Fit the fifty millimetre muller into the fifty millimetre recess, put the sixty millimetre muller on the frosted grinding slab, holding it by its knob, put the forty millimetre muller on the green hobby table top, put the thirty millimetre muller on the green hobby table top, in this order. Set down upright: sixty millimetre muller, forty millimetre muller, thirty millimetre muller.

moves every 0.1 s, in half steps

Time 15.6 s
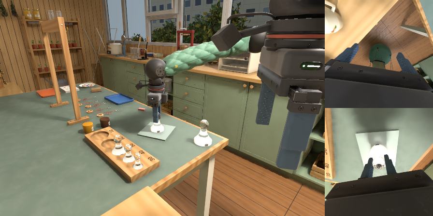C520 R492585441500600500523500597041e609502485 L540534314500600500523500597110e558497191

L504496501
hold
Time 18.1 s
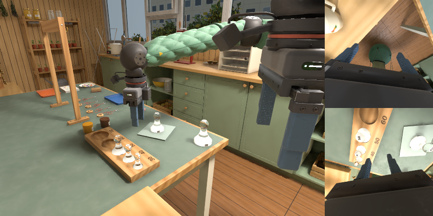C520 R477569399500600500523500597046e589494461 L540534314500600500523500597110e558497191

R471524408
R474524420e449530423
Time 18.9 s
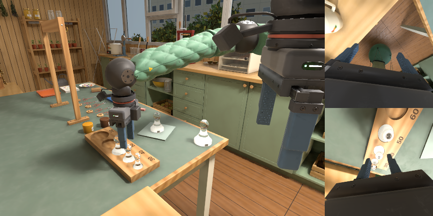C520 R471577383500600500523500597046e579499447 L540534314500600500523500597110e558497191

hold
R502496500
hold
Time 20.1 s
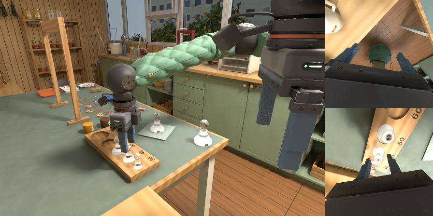C520 R471582384500600500523500597046e579502447 L540534314500600500523500597110e558497191

R502522500
R504512501
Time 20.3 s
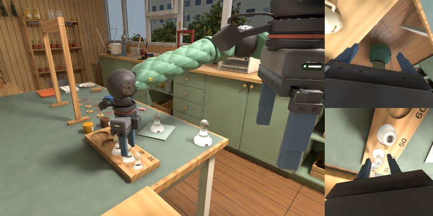C520 R471586384500600500523500597046e579503447 L540534314500600500523500597110e558497191

hold
hold
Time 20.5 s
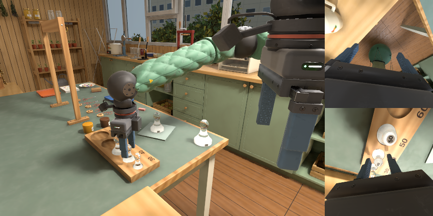C520 R471586384500600500523500597046e579504447 L540534314500600500523500597110e558497191

R502496500500500500460
R502496500500500500460
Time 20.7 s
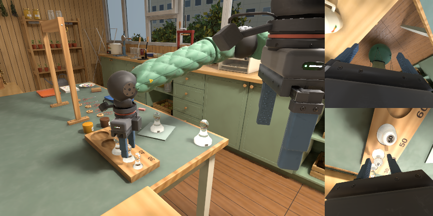C520 R471586384500600500523500597046e579504447 L540534314500600500523500597110e558497191

R502498502500500500460
R502496502
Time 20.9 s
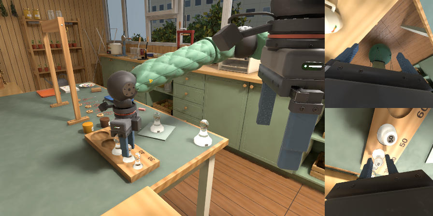C520 R471586384500600500523500597025e579504447 L540534314500600500523500597110e558497191

R502496502500500500475
hold
R504494501
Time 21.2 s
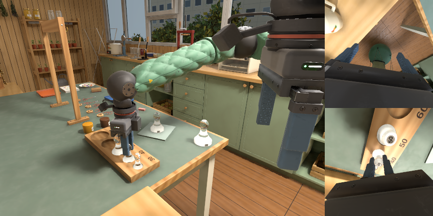C520 R471586384500600500523500597023e579504447 L540534314500600500523500597110e558497191

R504480501
R502464500
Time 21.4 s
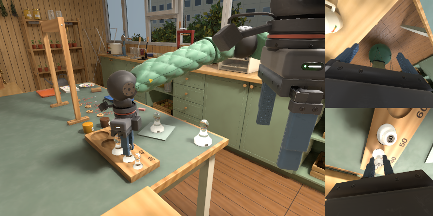C520 R471585384500600500523499597023e579503447 L540534314500600500523500597110e558497191

R502462502
R504474502
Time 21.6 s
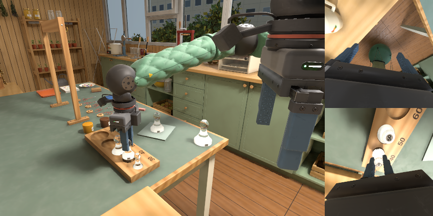C520 R471581384500600500523500597023e579501447 L540534314500600500523500597110e558497191

R504486502
R502492500
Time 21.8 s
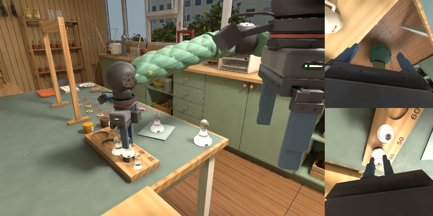C520 R471580384500600500523500597023e579501448 L540534314500600500523500597110e558497191

hold
hold
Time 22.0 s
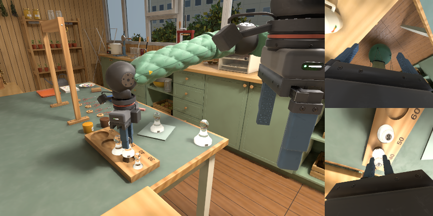C520 R471580384500600500523500597023e579501447 L540534314500600500523500597110e558497191

R491488489
R475482473
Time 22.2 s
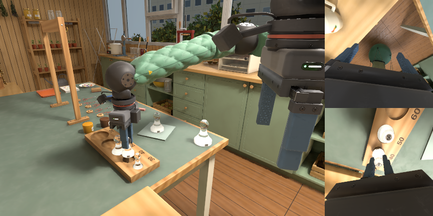C520 R470579383500600500523500597023e579501446 L540534314500600500523500597110e558497191

R454488446
R436502429
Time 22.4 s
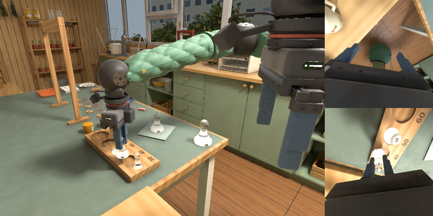C520 R466578378501600500523500597023e575502439 L540534314500600500523500597110e558497191

R433520423
R442532434
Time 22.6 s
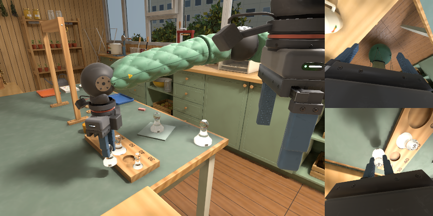C520 R458580370501600500523499597023e570505427 L540534314500600500523500597110e558497191

R463540457
R482536480500500502504
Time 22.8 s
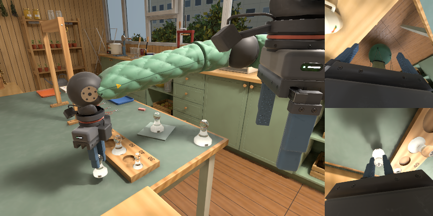C520 R453585364501600500523499597023e567510419 L540534314500600500523500597110e558497192

R496526498e491532461
R502514500 L503496504
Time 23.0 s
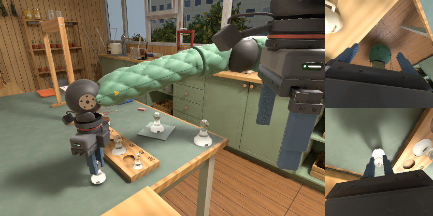C520 R452588364501600500523500597023e566511417 L540534314500600500523500597110e558497192

hold
R504502501500500502519
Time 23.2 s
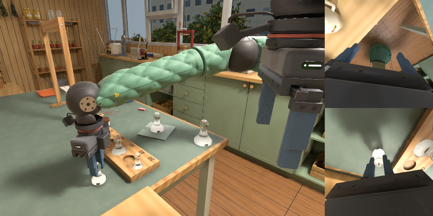C520 R452589364500600500523500597023e566512417 L540534314500600500523500597110e558497192

L502498500
R502498502
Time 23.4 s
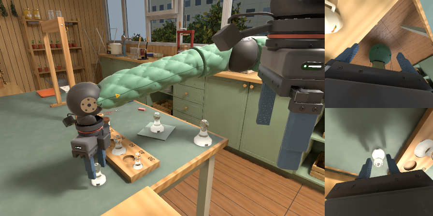C520 R452589364500600500523500597042e566512418 L540534314500600500523500597110e558497192

hold
hold
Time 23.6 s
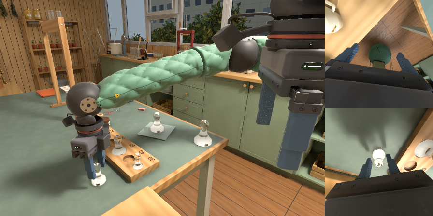C520 R452590364500600500523500597042e566512417 L540534314500600500523500597110e558497192

L502496500
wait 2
R504496501
R504494501 L504498502
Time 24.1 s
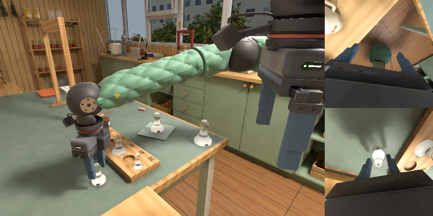C520 R452590364500600500523500597042e566512417 L540534314500600500523500597110e558497191

R504478501
R504458502
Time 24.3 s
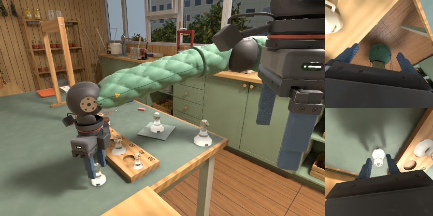C520 R452588364500600500523500597042e566511418 L540534314500600500523500597110e558497192

R502434502
R508418503
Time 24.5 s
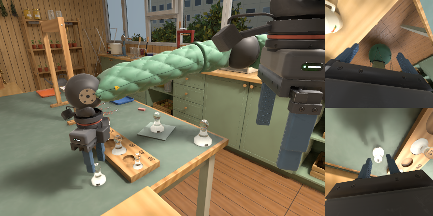C520 R452582364500600500523500597042e567508418 L540534314500600500523500597110e558497192

R529428510
R554448523
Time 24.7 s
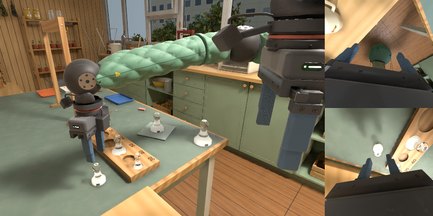C520 R454574364499600500523500597042e568503421 L540534314500600500523500597110e558497192

R578476534
R594492540e532484585
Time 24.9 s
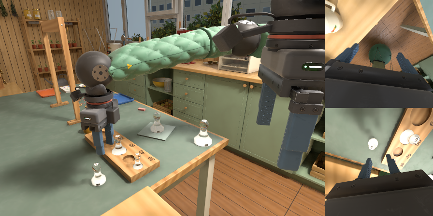C520 R462571367499600501523500597042e572499431 L540534314500600500523500597110e558497192

R594512540e531492576 L502496502
R583522533
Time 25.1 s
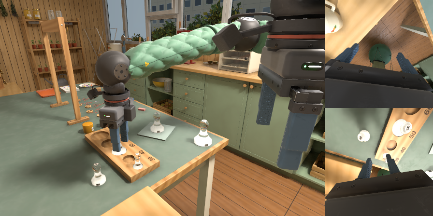C520 R471572371499600501523500597042e577496441 L540534314500600500523500597110e558497191

R560530522498500498500
R533528512 L502498500
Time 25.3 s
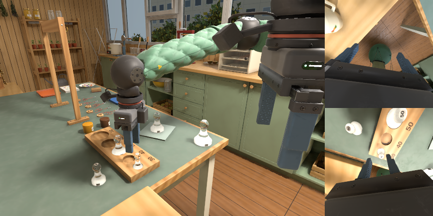C520 R478575373499600500523500597042e580496447 L540534314500600500523500597110e558497191

R515522506
R507514505
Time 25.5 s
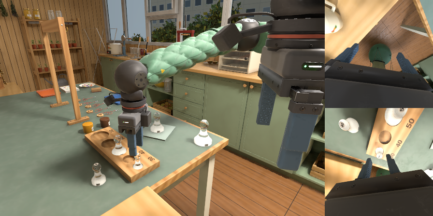C520 R480578374500600500523500597042e580498448 L540534314500600500523500597110e558497191

R504504502
hold
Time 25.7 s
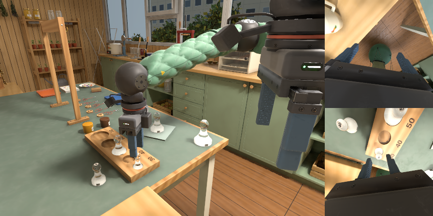C520 R480579374500600500523500597042e580498449 L540534314500600500523500597110e558497191

hold
hold
R502498500
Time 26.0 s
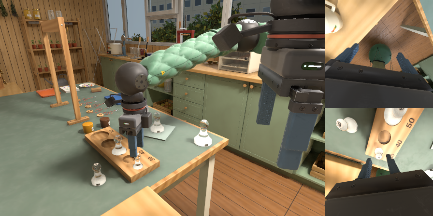C520 R480579374500600500523500597042e580498449 L540534314500600500523500597110e558497191

hold
hold
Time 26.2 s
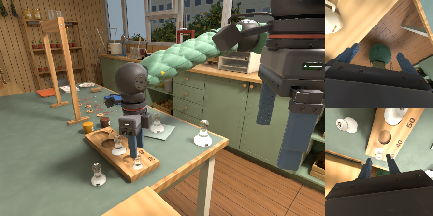C520 R480579374500600500523500597042e580498448 L540534314500600500523500597110e558497191

R502498500
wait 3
R502510502
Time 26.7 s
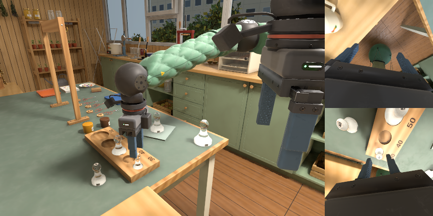C520 R480579374500600500523500597042e580498448 L540534314500600500523500597110e558497191

R502524502
R504532502
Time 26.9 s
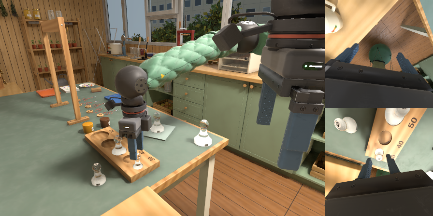C520 R480582374500600500523500597042e580500448 L540534314500600500523500597110e558497191

R504526502
R504518502
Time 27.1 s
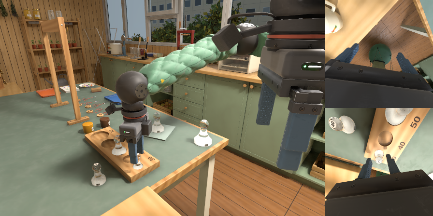C520 R480585374500600500523500597042e580501448 L540534314500600500523500597110e558497191

R502510500
hold
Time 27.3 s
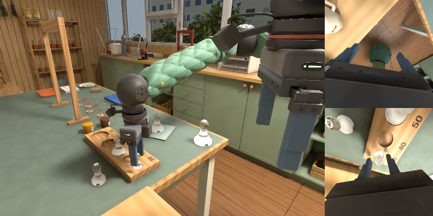C520 R480587374500600500523500597042e579502448 L540534314500600500523500597110e558497191

hold
R502496502500500500460
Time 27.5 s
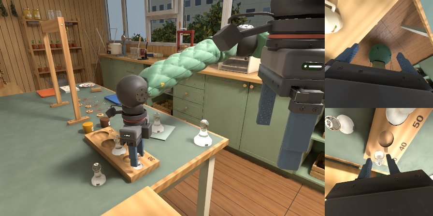C520 R480587374500600500523500597042e579502448 L540534314500600500523500597110e558497191

R502496502500500500460
R502496502500500500460
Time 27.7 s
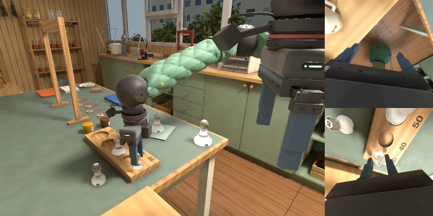C520 R480587374500600500523500597023e579502448 L540534314500600500523500597110e558497191

R502496500500500500477
R504494501
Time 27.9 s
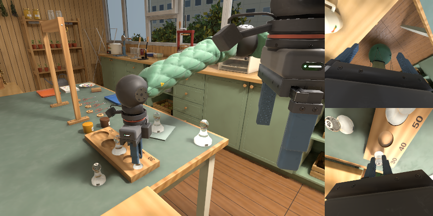C520 R480587374500600500523500597018e579502448 L540534314500600500523500597110e558497191

R504480501
R502464502
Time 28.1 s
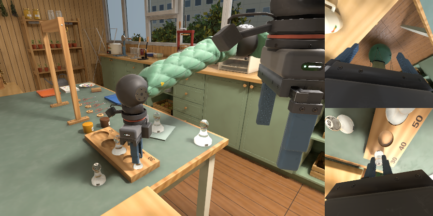C520 R480586374500600500523500597018e580502448 L540534314500600500523500597110e558497191

R502464502
R504474502
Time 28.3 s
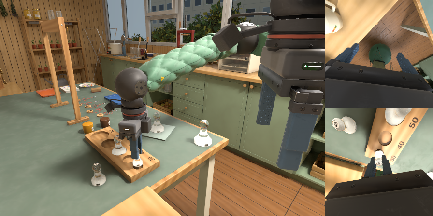C520 R480582374500600500523500597018e580500448 L540534314500600500523500597110e558497191

hold
R502492500
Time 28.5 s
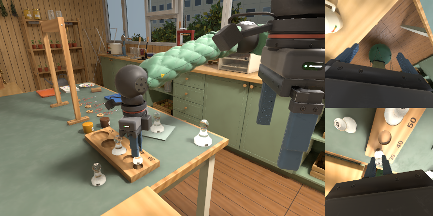C520 R480581374500600500523500597018e580500448 L540534314500600500523500597110e558497191

Re492506485
hold
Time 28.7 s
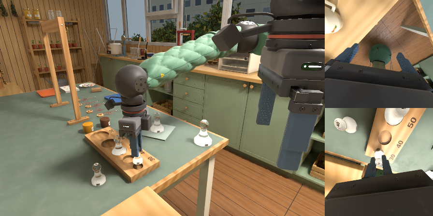C520 R480581374500600500523500597018e580499448 L540534314500600500523500597110e558497191

hold
hold
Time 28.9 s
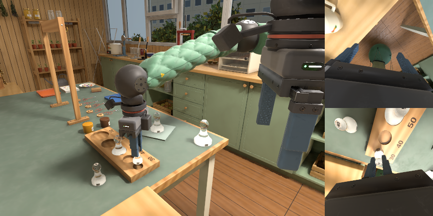C520 R480581374500600500523500597018e580498448 L540534314500600500523500597110e558497191

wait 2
R503496504
hold
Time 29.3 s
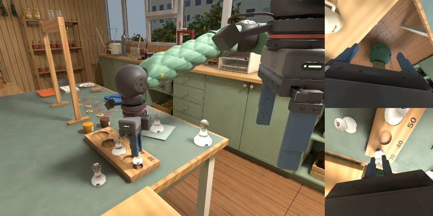C520 R480581374500600500523500597018e580499448 L540534314500600500523500597110e558497191

hold
hold
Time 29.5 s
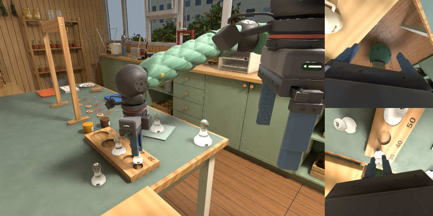C520 R480580374500600500523500597018e580498448 L540534314500600500523500597110e558497191

R492488485
R482482469
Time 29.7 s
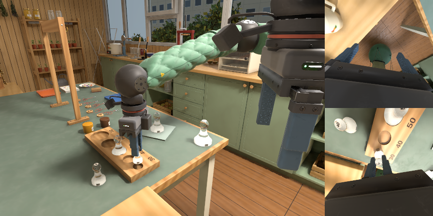C520 R479580373500600500523500597018e580498447 L540534314500600500523500597110e558497191

R465488443
R451502423
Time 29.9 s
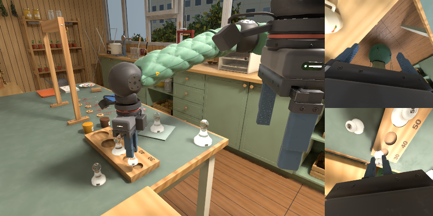C520 R475579368501600500523500597018e577499441 L540534314500600500523500597110e558497191

R448522417
R455536428
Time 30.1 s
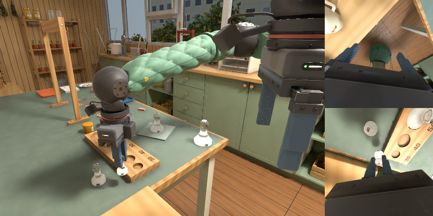C520 R469581359501600500523500597018e572502431 L540534314500600500523500597110e558497191

R473540456
R488536480500500502504
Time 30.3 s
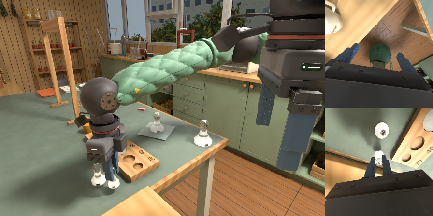C520 R465586353501600500523500597018e569506424 L540534314500600500523500597110e558497192

R498526498
R502514500e493520477 L503496504
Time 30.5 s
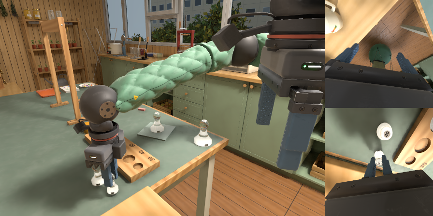C520 R465589353501600500523500597018e568508423 L540534314500600500523500597110e558497192

R502504500
R502500500500500502524
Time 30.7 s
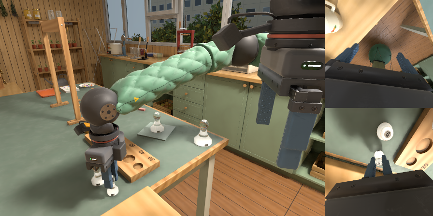C520 R465590353500600500523500597019e568508423 L540534314500600500523500597110e558497192

L502498500
hold
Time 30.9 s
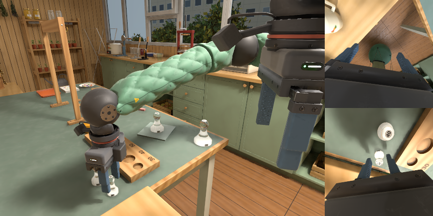C520 R465590353500600500523500597042e568508423 L540534314500600500523500597110e558497192

hold
L504496502
hold
R502496500
